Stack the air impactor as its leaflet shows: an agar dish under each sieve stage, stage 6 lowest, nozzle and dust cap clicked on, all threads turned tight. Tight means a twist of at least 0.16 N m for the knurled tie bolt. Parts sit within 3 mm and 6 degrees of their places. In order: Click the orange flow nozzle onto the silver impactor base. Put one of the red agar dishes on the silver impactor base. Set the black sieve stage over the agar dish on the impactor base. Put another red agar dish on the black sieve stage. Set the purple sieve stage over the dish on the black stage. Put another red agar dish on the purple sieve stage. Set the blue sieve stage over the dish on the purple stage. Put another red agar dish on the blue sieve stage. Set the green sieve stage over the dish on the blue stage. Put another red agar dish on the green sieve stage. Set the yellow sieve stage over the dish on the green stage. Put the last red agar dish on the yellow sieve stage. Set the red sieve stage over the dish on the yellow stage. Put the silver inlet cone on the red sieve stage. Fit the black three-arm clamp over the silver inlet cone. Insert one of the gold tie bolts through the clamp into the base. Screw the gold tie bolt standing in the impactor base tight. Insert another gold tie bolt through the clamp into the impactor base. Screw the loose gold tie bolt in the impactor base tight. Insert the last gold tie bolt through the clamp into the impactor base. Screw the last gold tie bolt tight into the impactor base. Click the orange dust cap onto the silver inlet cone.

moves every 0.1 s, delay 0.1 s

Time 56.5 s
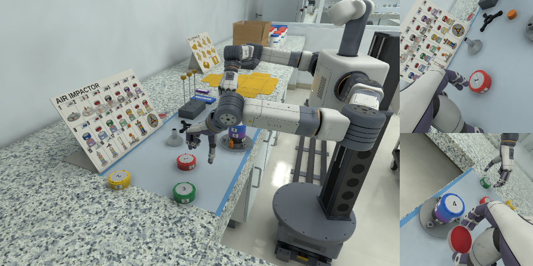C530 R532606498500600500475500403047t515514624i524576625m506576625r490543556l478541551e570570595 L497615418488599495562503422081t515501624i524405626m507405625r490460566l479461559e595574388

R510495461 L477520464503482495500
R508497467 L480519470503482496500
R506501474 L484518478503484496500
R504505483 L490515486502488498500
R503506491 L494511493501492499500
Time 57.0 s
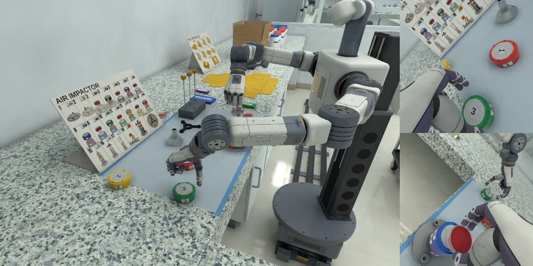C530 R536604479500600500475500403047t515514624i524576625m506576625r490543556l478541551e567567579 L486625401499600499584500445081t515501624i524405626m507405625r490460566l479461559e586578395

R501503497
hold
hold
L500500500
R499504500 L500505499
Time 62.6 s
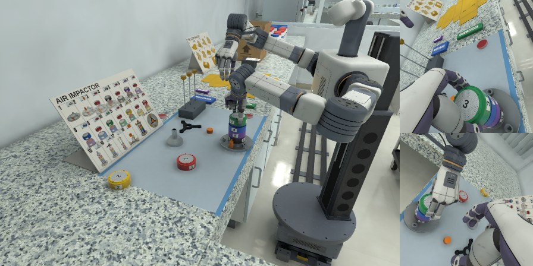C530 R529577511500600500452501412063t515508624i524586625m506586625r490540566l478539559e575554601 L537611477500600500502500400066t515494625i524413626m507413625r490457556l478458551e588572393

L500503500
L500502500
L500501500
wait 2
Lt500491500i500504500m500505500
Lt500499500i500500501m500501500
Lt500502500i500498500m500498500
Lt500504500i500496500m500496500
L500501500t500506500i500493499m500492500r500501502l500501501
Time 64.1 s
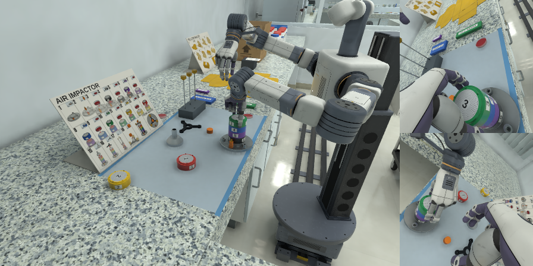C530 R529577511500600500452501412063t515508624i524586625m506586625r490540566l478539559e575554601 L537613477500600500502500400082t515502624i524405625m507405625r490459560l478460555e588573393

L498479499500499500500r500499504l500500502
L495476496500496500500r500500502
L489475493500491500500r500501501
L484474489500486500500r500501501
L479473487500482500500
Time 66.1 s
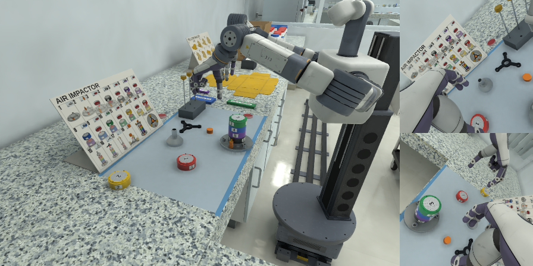C530 R529577511500600500452501412063t515508624i524586625m506586625r490540566l478539559e575554601 L505577457500600500582500443082t515501625i524405625m507405625r490460566l478461559e588555398

B500500497
B500500489
B500500477
B500500464
B500500452
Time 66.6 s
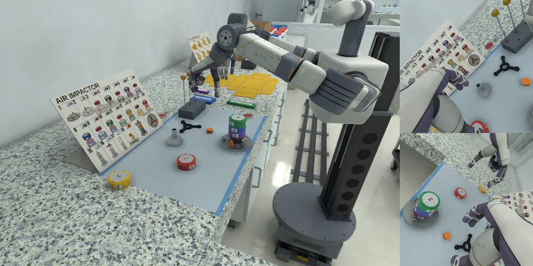C530 R529577517500600501448501415063t515508624i524586625m506586625r490540566l478539559e578554603 L502577464500600501579501439082t515501625i524405625m507405625r490460566l478461559e584555401

B500500443
B500500435
B500500429
B500500424
B500500422
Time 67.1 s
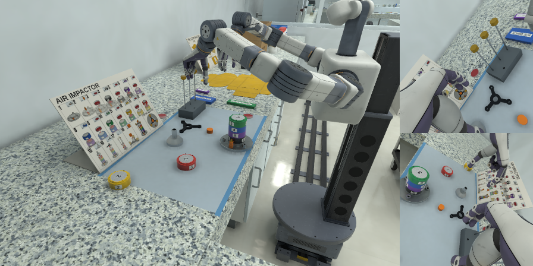C530 R533577548500600500429500429063t515508624i524586625m506586625r490540566l478539559e600554620 L495577504500600500563500422082t515501625i524405625m507405625r490460566l478461559e561555421

B500500422
B500500426
Lm500501500 B500500431
B500500437
B500500445
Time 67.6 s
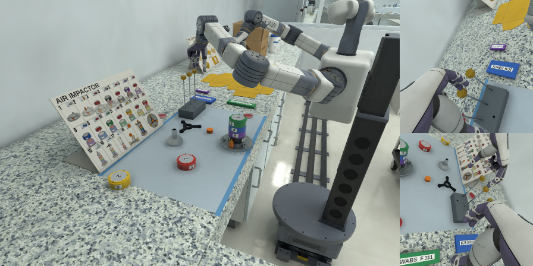C530 R548577583500600500413500451063t515508624i524586625m506586625r490540566l478539559e633555634 L499577551500600500539500408081t515501625i524405625m507405625r490460566l478461559e540555454

B500500456
B500500467
B500500479
hold
hold
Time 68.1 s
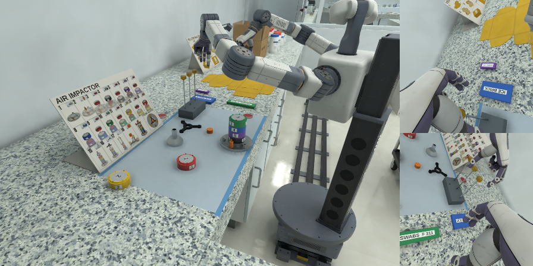C530 R558577598500600500407500463063t515508624i524586625m506586625r490540566l478539559e651555637 L506577572500600500527500404081t515501625i524405625m507405625r490460566l478461559e532555473

hold
L500491499t500496500i500506500m500505500 B500500499
L500481499500499500500
L500470496t500496500i500506500m500505500
L499465490500498500500t500496500i500504500m500505500
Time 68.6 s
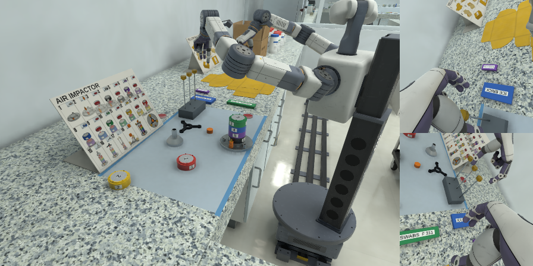C530 R558577598501600500407501463063t515508624i524586625m506586625r490540566l478539559e652554637 L505572572500600500528500404073t515498625i524411625m507410625r490460566l478461559e532554474

L495462478501498500500t500496500
L491466467501498500500t500496500i500502500e506490486
L484480458501498501500i500503500m500502500e505498477
L478498455501498501500t500492500i499505500m500505499r500500498l501500499e503507473
L473515458500498500500t500499500i500500501m499500500r500500499l501500500
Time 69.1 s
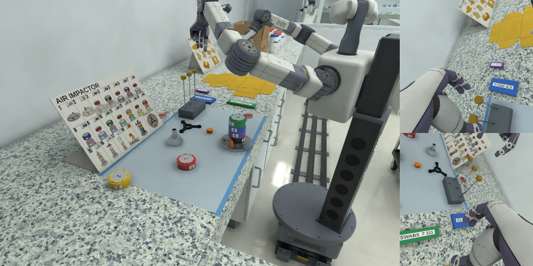C530 R558577598500600500407500463063t515508624i524586625m506586625r490540566l478539559e652554637 L500557556499600502531502405063t515493625i524415625m507415625r490460566l478461559e535550469

L470526464500498500500i500498500m500499500r500500501
L469534472500498500500r500500501l500500501
L468538478501498500500
L467541483501498500500
L467542487501498500500e499514494
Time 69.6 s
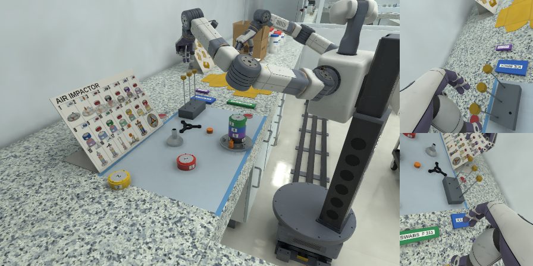C530 R558577598501600500407500463063t515508624i524586625m506586625r490540566l478539559e652554637 L484572541499600503534504406062t515492625i524414625m506415625r490460566l479461560e534560458

L467543492500498501500
L467544496500498501500
L468545500501498501500
L468545502501497501500
L469544505
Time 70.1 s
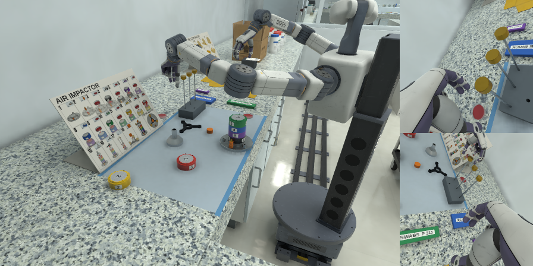C530 R558577598501600500407501463063t515508624i524586625m506586625r490540566l478539559e652554637 L466595538498600505538505408063t515492625i524414625m506415625r490460566l479461560e532567459

L470544507501498501500e491513523
L472545509501498501500e491514526
L473546510501498501500e493515529
L478542510501498501500
L483536508500497501500
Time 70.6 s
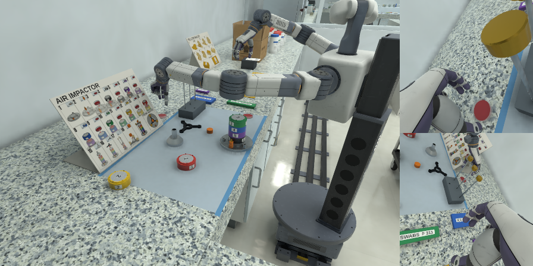C530 R558577598501600500407501463063t515508624i524586625m506586625r490540566l478539559e652554637 L451619543498600506541506409063t515492625i524414625m506415625r490460566l479461560e529575472

L490529506
L495521503
L498511501501499501500
hold
L500500500500500500500
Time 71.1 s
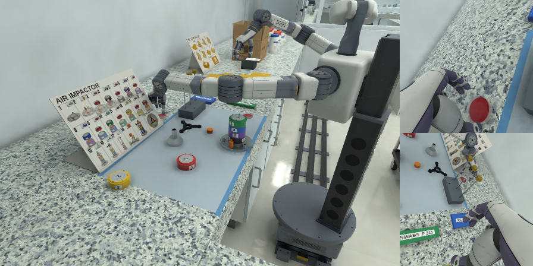C530 R558577598501600500407501463063t515508624i524586625m506586625r490540566l478539559e652555637 L447631545497600506544507410063t515492625i524414625m506415625r490460566l479461560e528581480

hold
hold
L501507501
L501514501
L501516500
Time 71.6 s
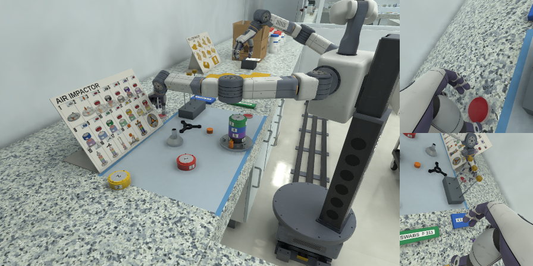C530 R558577598501600500407501463063t515508624i524586625m506586625r490540566l478539559e652555637 L447633545497600506543507410063t515492625i524414625m506415625r490460566l479461560e528582480

L500513500
L500509500
L500506500
L500503500
hold
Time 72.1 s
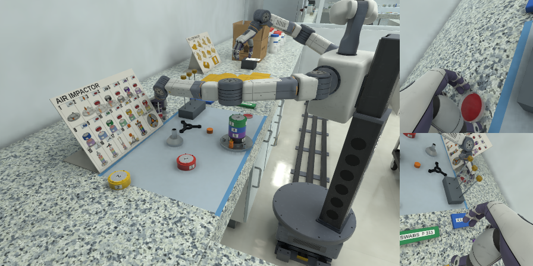C530 R558577598501600500407501463063t515508624i524586625m506586625r490540566l478539559e652555637 L448638545497600506543507410063t515492625i524414625m506415625r490460566l479461560e528585480

hold
Lt500490500i500506500m500505500
hold
Lt500495500i500505500m500505500
Lt500496500i500505500m500505500
Lt500501500i500501500m500501500
Lt500494499i500502500m500502499r500500499l500500499
Lt501487498i499505500m500505499r500500497l500500497
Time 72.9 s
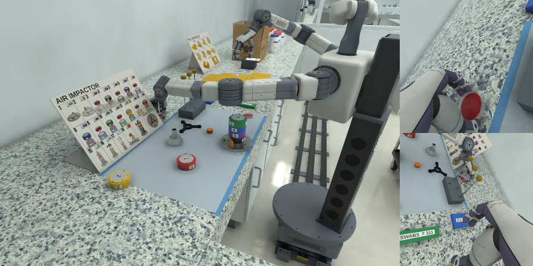C530 R558577598501600500407501463063t515508624i524586625m506586625r490540566l478539559e652555637 L448638545497600506543507410051t515486625i524420625m506420625r490460566l479461559e528585480

Lt501482497i499508499m500507498l501500497
L500496500r500500497
L500488499t501482497i499510499m500510498r500500497l501499498
L502479493500501500500l501500498
L505475482500503500500r500500497l500500498
L509473471501504500500m500509499r500500497l500500498
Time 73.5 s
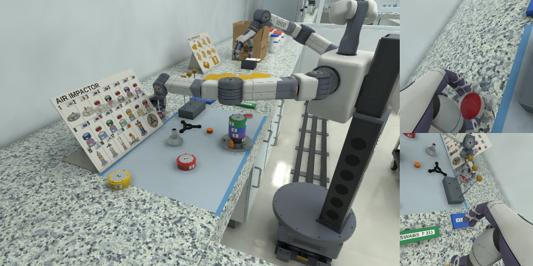C530 R558577598501600500407501463063t515508624i524586625m506586625r490540566l478539559e652555637 L448634544497600506543507410048t515484624i524421625m506421625r490460561l479460555e528583478

L513473463501504500500e508487460
L517473459500504500500r500499497l500499498e512487455
L521475459500505499500e514492457
L525476459500505499500e515496458
L526478460500505499500r499499499l500499499e519496459
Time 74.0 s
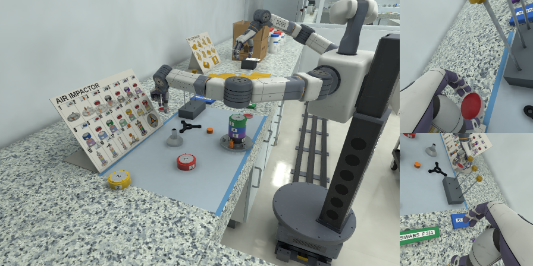C530 R558577598501600500407500463063t515508624i524586625m506586625r490540566l478539559e652554637 L455619525497600507536507407048t515484624i524422625m506421626r490459557l479460552e532577457

L529478461500505499500
L531479462500505499500
L533479464500505500500r500498499
L536481466500505500500
L538481467500505499500
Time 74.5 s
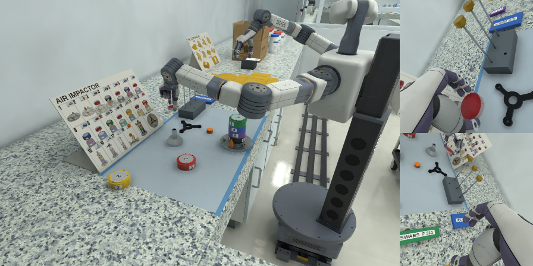C530 R558577598501600500407501463063t515508624i524586625m506586625r490540566l478539559e652554637 L470608505497600507528507404048t515484624i524422625m506421626r490458556l478459551e543577436

L540482469500505499500
L542483472500505499500
L543484475500505499500
L545485477500505499500e528511479
L547487479500505499500e527514481
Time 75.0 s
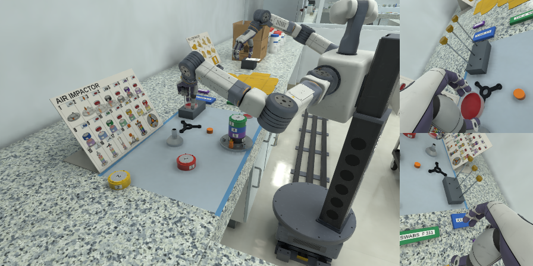C530 R558577598501600500407501463063t515508624i524586625m506586625r490540566l478539559e652554637 L491599489498600507519507402048t515484624i524422625m506421626r490457556l478459551e558581420

L548489482500505499500e527515483
L549490484500505499500
L550493488500505499500
L552496491500506499500
L548501494500505499500
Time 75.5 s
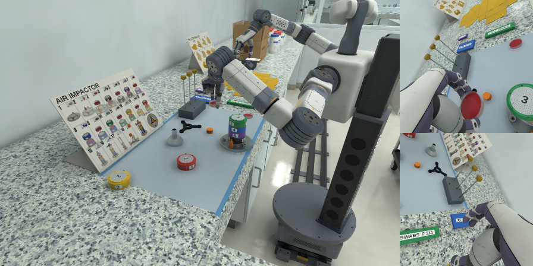C530 R558577598501600500407501463063t515508624i524586625m506586625r490540566l478539559e652554637 L517594479498600507511507401048t515484624i524422625m506421626r490457556l478459551e573588410

L542506497500505499500
L531511500500505499500e521511494
L519513501500504499500e512510498
L509511501e509506498
L503506500500501499500
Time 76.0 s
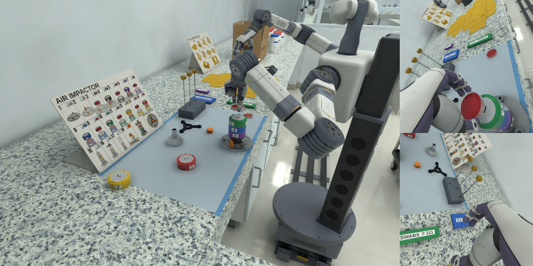C530 R558577598501600500407500463063t515508624i524586625m506586625r490540566l478539559e652554637 L536597477499600507502507400048t515484624i524422625m506421626r490457556l478459551e586594405

hold
hold
hold
L500508500
L500515500
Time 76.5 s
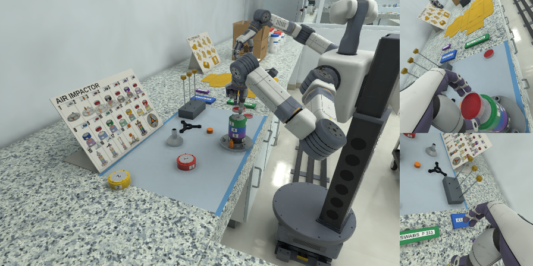C530 R558577598501600500407501463063t515508624i524586625m506586625r490540566l478539559e652554637 L537599477500600507501507400048t515484624i524422625m506421626r490457556l478459551e587594405

L500515500
L500512500
L500509500
L500506500
L500504499
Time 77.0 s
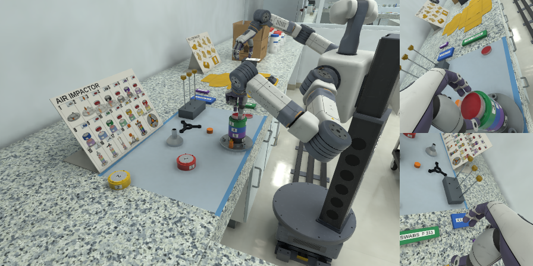C530 R558577598501600500407501463063t515508624i524586625m506586625r490540566l478539559e652554637 L537606477500600507501507400048t515484624i524422625m506421626r490457556l478459551e590595404

hold
L500501500
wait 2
Lt500491499i500504499m500505499
L500499500t500499500i500500501m500501500
Lt500502500i500498500m500498500
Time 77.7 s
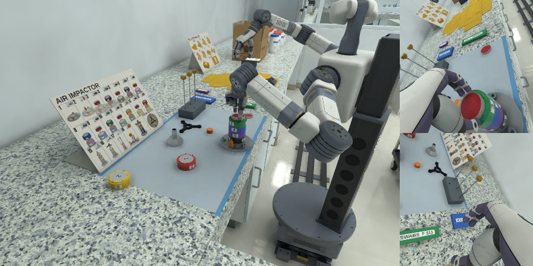C530 R558577598501600500407501463063t515508624i524586625m506586625r490540566l478539559e652554637 L537607477500600507501507400049t515485624i524421625m506421626r490457556l478459551e591596404

L500497500t500504500i500496500m500496500
L499492499500499500500t500510500i500490500m500490500r500501502l500501502
L496486497500498501500t500516500i500485500m500485500r500503503l500501504
L486484492500494502500t500512500i500489500m500489500r500501505l500501503e492499502
L476485486500489503500r500501503l501501505e492499502
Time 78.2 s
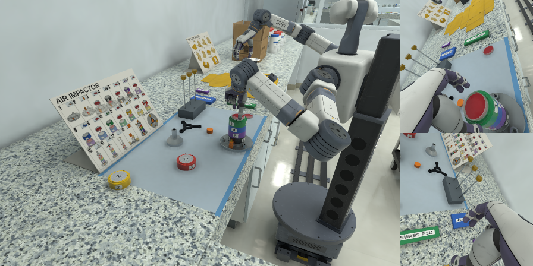C530 R558577598501600500407501463063t515508624i524586625m506586625r490540566l478539559e652554637 L535602476499600507503507400076t515498625i524408626m507408626r490459558l478460554e590595404

L466490479500486504500e495497501
L460495475499485505500r500501505l501501504e494495501
L456500473499484505500l500500502e494496501
L455503473499484505500r500500504e492496502
L456505474498484505500e492495502
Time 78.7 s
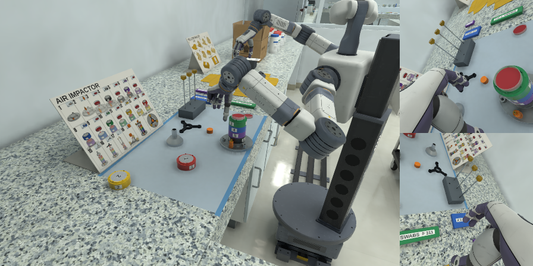C530 R558577598501600500407501463063t515508624i524586625m506586625r490540566l478539559e652555637 L515599464490599505529508405082t515502624i524405626m507405626r490460565l478461559e586593405

L456506473498484505500e492495502
L456508473498484505500e492495502
L456509474497484505500e490495503
L456510474497484505500
L456510474497485505500
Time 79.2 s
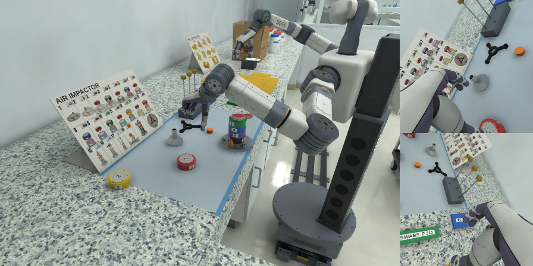C530 R558577598501600500407501463063t515508624i524586625m506586625r490540566l478539559e652554637 L491602451482598498554508416082t515502624i524405626m507405626r490460566l478460559e581591406

L456512474496484505500
L456513475496484505500
L456513475496484505500
L456514475496484504500e480494510
L456515475496484504500e477494512
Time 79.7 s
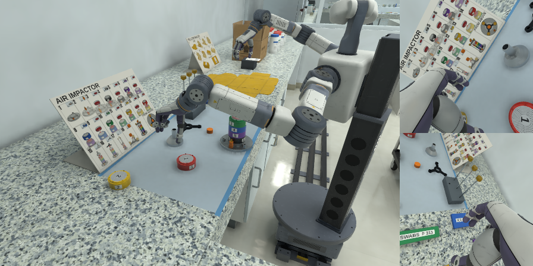C530 R558577598501600500407501463063t515508624i524586625m506586625r490540566l478539559e652554637 L468609437477596487575509435082t515502624i524405626m507405626r490460566l478460559e573586410

L456515475495484504500e476492514
L457516475495484504500e473492517
L456517476495484504500
L457519476495484503500
L459521477495484503500
